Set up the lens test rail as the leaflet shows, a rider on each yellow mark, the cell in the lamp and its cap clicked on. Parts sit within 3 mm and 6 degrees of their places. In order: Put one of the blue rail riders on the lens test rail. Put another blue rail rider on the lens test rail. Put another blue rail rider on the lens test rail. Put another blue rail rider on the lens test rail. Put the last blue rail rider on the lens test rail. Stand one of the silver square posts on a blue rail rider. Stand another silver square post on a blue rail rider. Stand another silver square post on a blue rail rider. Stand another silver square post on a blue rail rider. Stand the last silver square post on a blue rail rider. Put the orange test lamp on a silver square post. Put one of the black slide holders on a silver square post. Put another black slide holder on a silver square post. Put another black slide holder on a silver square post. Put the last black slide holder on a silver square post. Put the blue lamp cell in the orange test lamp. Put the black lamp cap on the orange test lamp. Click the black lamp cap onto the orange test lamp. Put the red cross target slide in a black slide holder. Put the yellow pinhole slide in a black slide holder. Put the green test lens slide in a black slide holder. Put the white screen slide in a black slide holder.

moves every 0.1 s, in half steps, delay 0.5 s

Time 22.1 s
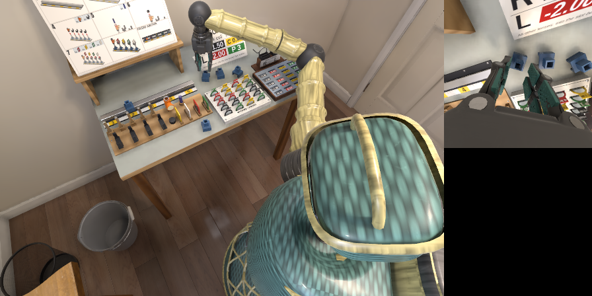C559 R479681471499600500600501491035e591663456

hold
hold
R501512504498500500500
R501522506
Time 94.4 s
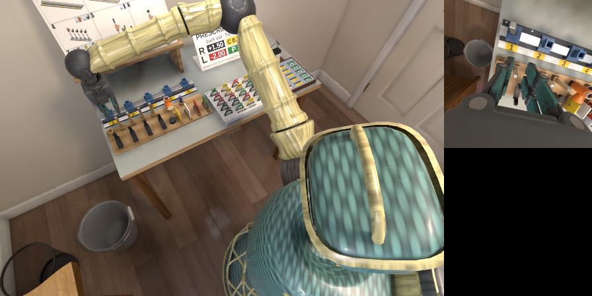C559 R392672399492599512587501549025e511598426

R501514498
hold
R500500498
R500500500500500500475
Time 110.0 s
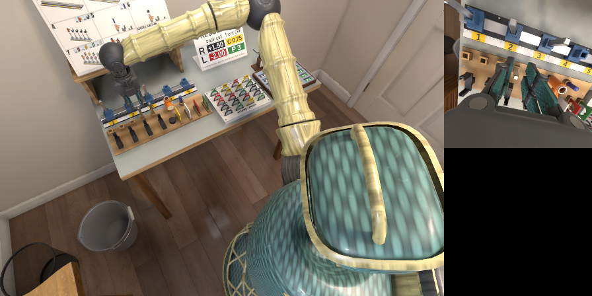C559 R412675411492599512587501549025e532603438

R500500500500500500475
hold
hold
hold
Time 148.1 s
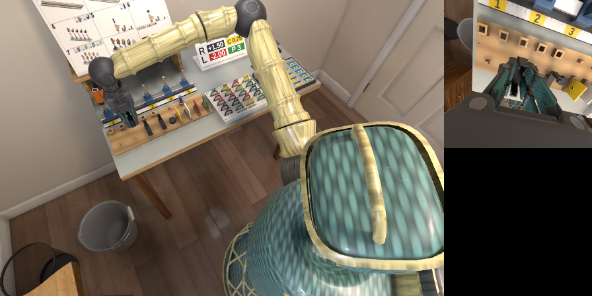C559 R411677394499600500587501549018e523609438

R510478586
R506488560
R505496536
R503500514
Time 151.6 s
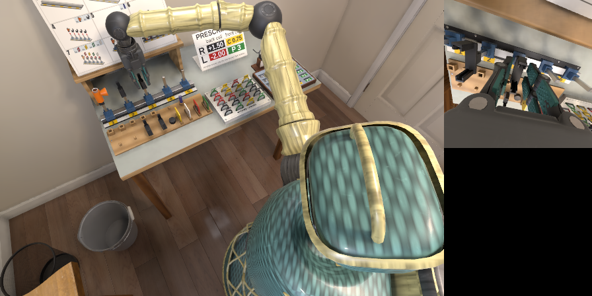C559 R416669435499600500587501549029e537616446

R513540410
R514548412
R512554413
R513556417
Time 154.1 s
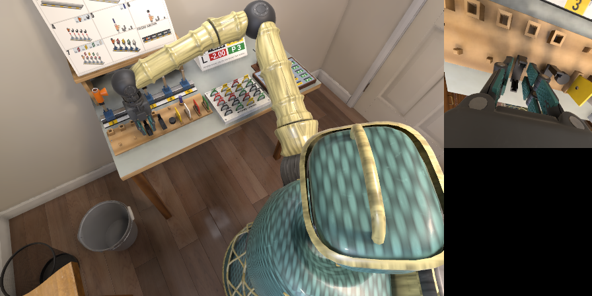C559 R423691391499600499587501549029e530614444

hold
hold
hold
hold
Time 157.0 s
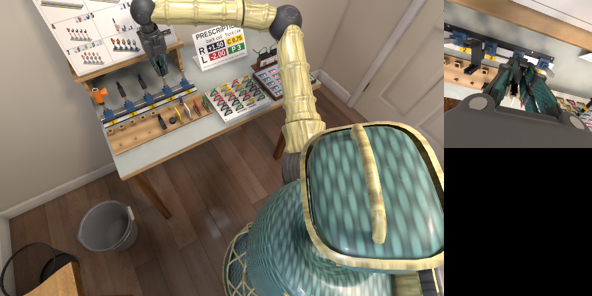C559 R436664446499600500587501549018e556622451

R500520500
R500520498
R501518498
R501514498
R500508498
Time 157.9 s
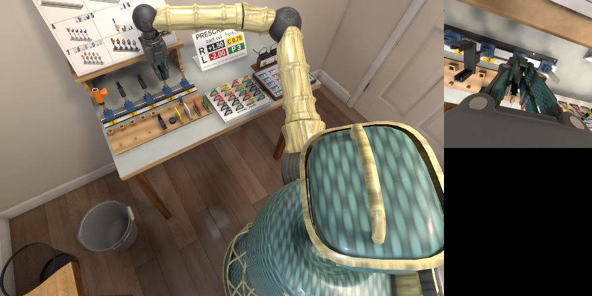C559 R436670446499600500587501549018e556624452

hold
hold
hold
hold
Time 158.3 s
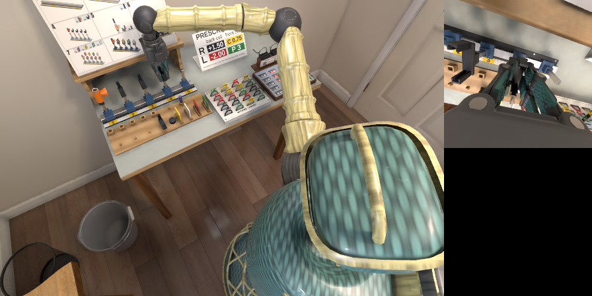C559 R436671446499600500587501549018e556625452

hold
R500486498
R500472498
R501454498
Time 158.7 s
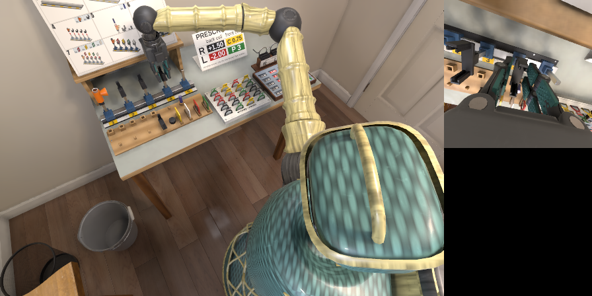C559 R436671446499600500587501550029e556625452

R501442494
R501440469
R500450440
R501482419
R500516407
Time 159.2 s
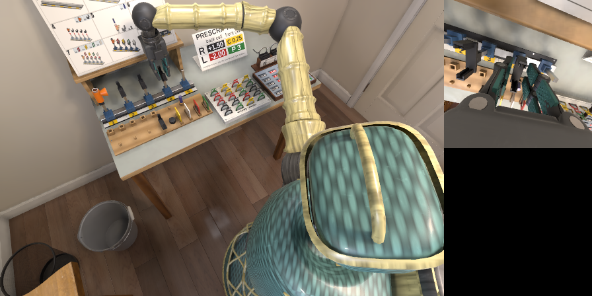C559 R436667446499600500587501550029e556624452

R499540403e490502500
R500548405
R501554409
R501556411498502500500
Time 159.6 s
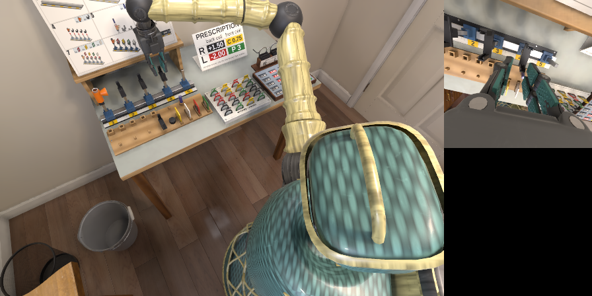C559 R436656438499600500587501550029e555619450

R501558418
R501556428
R500542451
R499528471
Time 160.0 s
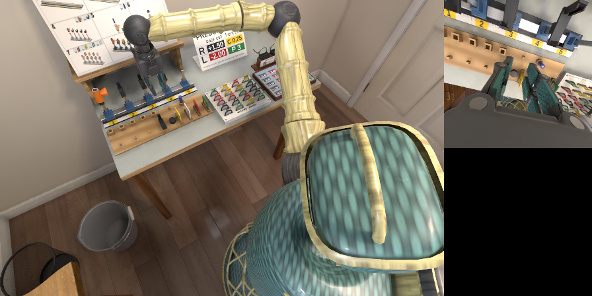C559 R436665417499600500587501550029e553618449

R499514488
R501506496
hold
hold
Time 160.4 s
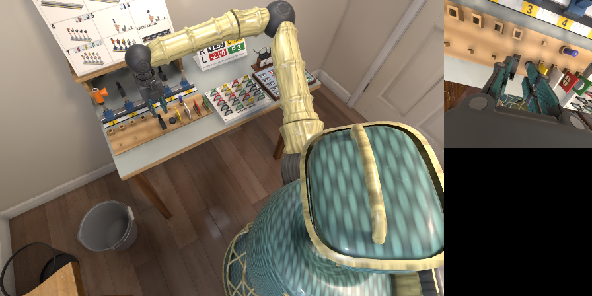C559 R437677401499600500587501549029e548617449

hold
R500510500
R500520500
R500532500
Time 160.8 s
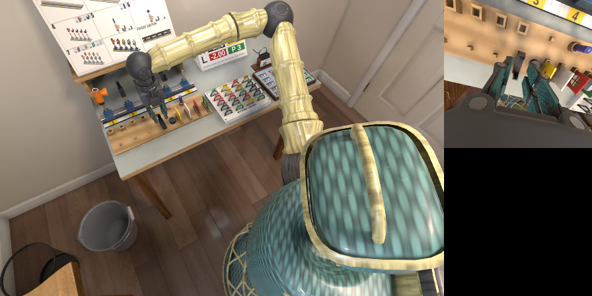C559 R436680399499600500587501549029e547617448

R500540500502500501500
R500542500
R500540500500500500500
R500526500
R501514498
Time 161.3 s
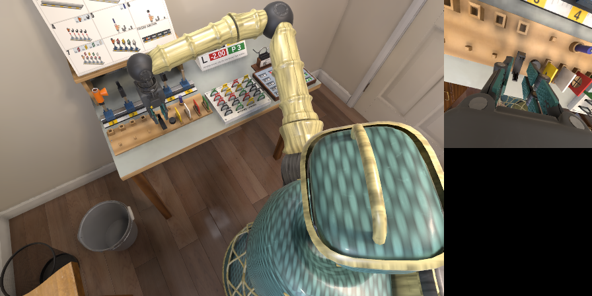C559 R436682399499600499587501549029e547618449

hold
hold
R500498500500500500470
hold
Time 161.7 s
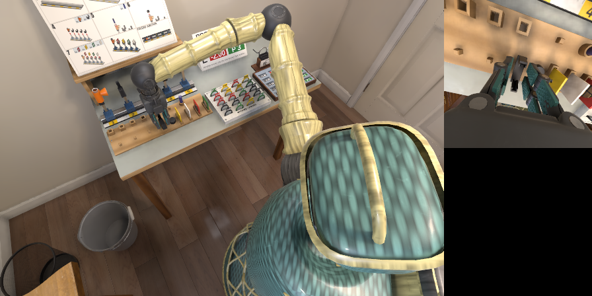C559 R436691399499600500587501549029e546621450

hold
hold
hold
hold
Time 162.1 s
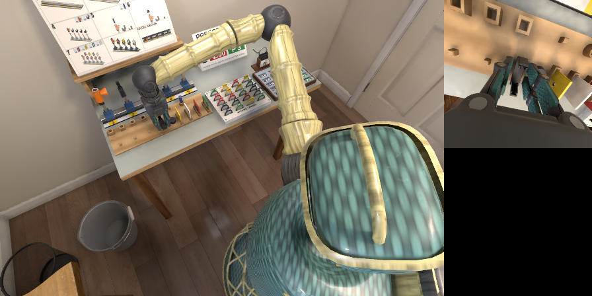C559 R437693399499600500587501549029e545621450

R500488498
R500476498
R500464498
R503456503
R512450524
R524448548
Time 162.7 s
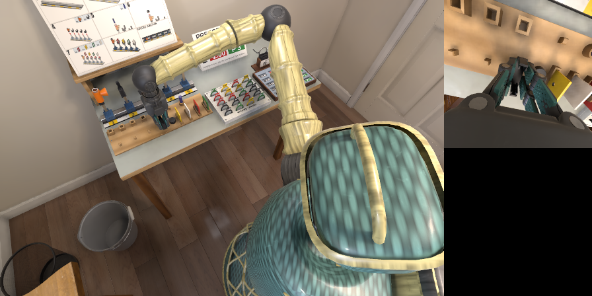C559 R437693399499600500587501549018e546621450

R533452568
R538460579
R539466585
R538468588
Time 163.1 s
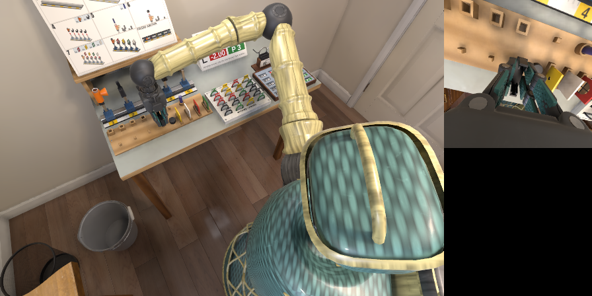C559 R437686399499600500587501549018e547619449

R538470590
R537472592
R533474593
R528476592
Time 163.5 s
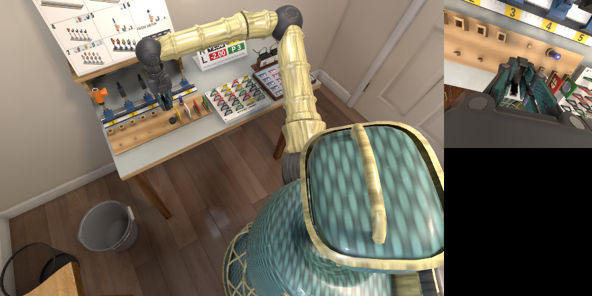C559 R443676413498600499587502549018e558624452

R520478590
R513482581
R504490559
R496496536
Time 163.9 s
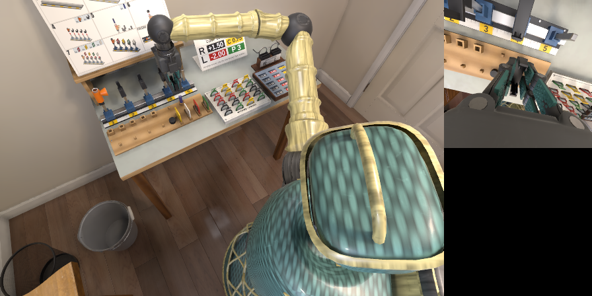C559 R451669432498600499587502549018e569632454

R494496518
hold
hold
hold
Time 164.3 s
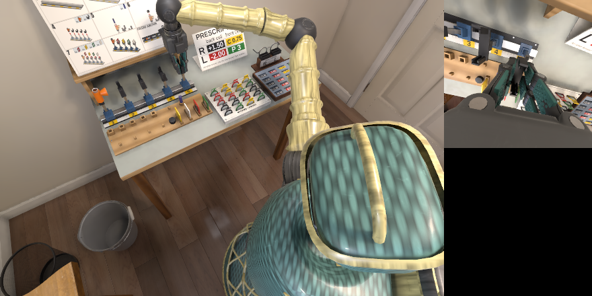C559 R456664452499600499587502549018e573636455

hold
R500508498498500500500
R499514496
R500518498
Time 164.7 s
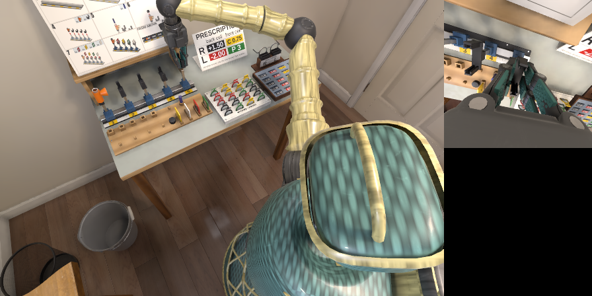C559 R455664457499600500587501549018e573635455

R500518498
R501520498
R502518500
R500514500
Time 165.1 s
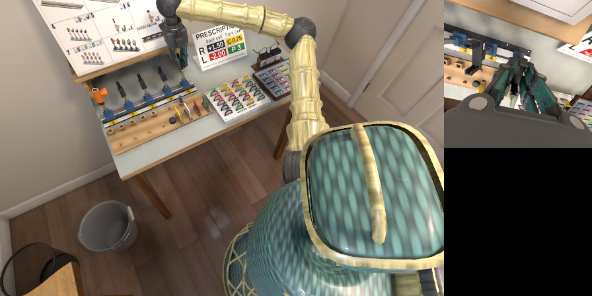C559 R455664457499600500587501549018e573636455

R500508498
R500504498
hold
hold
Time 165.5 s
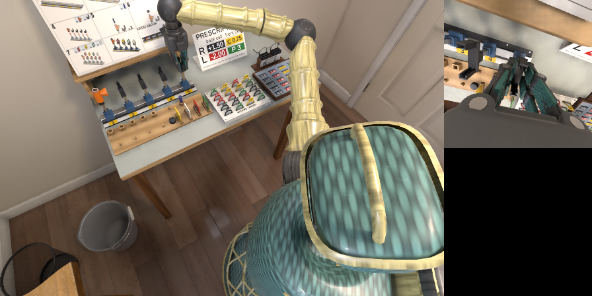C559 R455669457499600499587501549018e574638456

R500500498500498500511
hold
hold
hold
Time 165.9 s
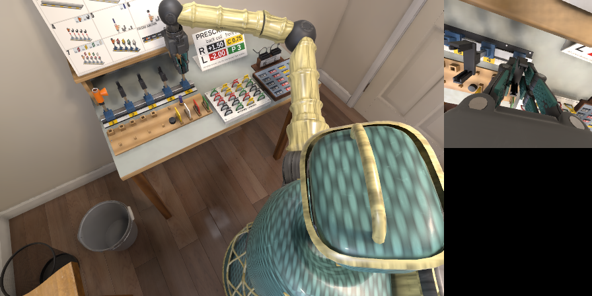C559 R455671457499600499587502549018e574639456

hold
hold
R502486500
R502472500
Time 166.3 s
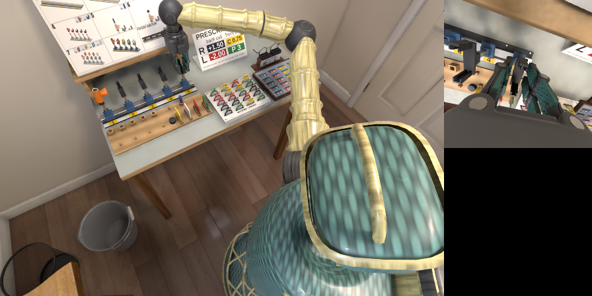C559 R455671457499600499587502550029e574639456

R500454498
R500444492e489482497
R506442464e495486497
R508450432
R496472415
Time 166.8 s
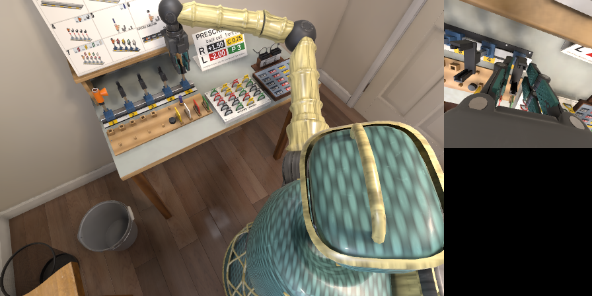C559 R455669457499600499587502550029e574638456

R481502412
R475544430500502498500
R479578454
R486594475
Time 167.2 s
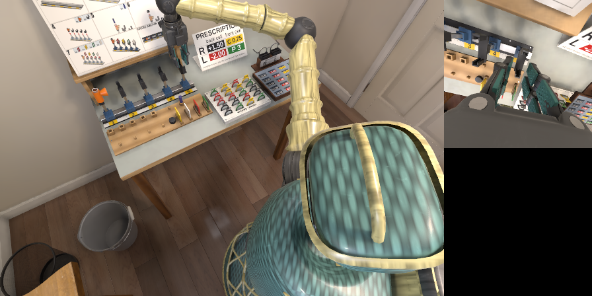C559 R456658452498600499587502550029e573635455

R493590487
R498566492
R499538496
R500518498
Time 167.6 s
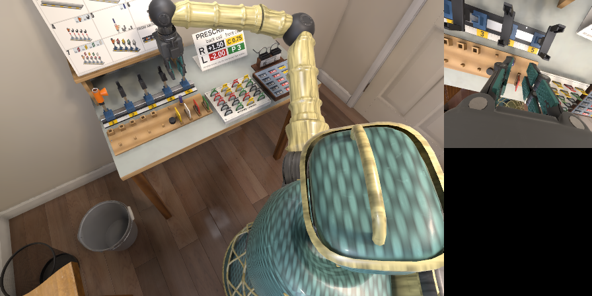C559 R453662436499600500587501549029e570631454

hold
hold
hold
hold
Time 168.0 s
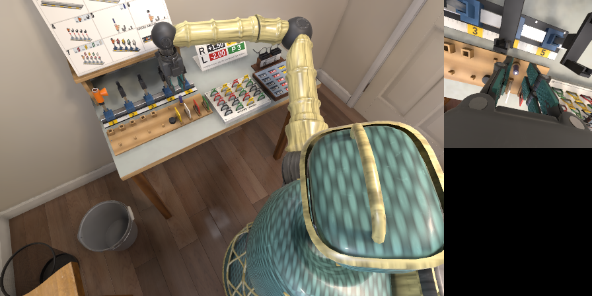C559 R451679433499600500587501549029e569635455

R500508500
R500518500
R501522498500500502500
R501520498
R500514498
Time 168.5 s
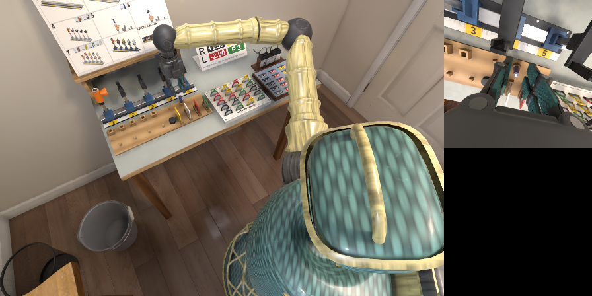C559 R451680433499600499587501549029e570636456

R500508498
hold
hold
R500500500500500500470
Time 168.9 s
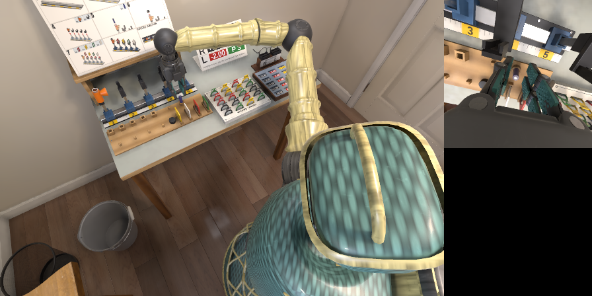C559 R451684434498600500587502549029e570638456

hold
hold
R500498498
hold
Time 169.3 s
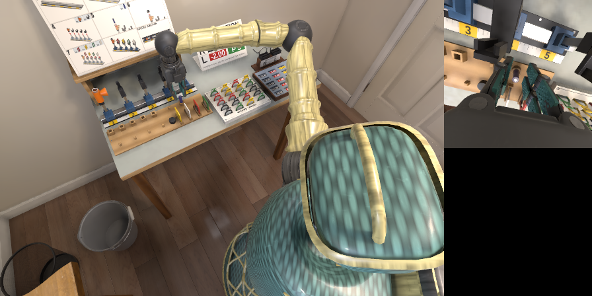C559 R451685434498600500587502549029e570638456

hold
hold
R500488498
R501474498
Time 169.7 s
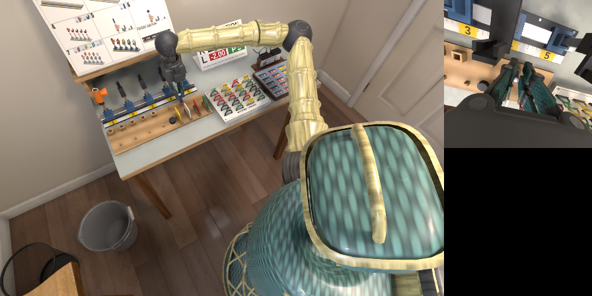C559 R451685434498600499587502549013e570639456

R501462498
R497452497
R482440492502498500500
R466430486501496498500
R443430479500496498500
R426438473500496500500
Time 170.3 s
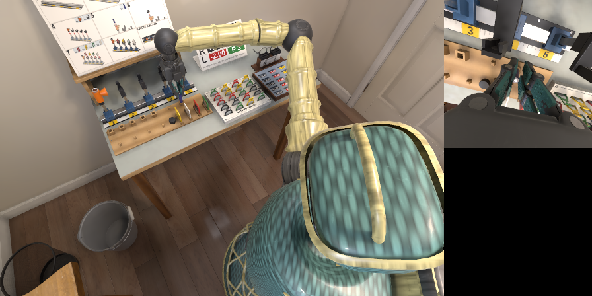C559 R451682434498600499587502549013e570638456

R417448471500494502500
R412452470500494502500
R412458470500494502500
R408462469500494502500
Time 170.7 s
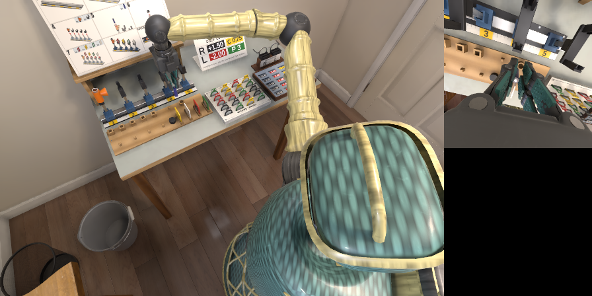C559 R446669432499600500586501551013e566630454

R407466471500494502500
R407468473500494500500
R407468473500494500500
R406470475500494502500
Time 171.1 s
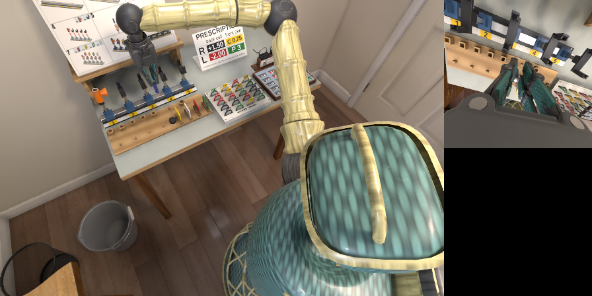C559 R428658425499600499584501554013e549615448

R404474478500494502500
R403474482502494501500
R407478489502494501500
R417482497500496502500
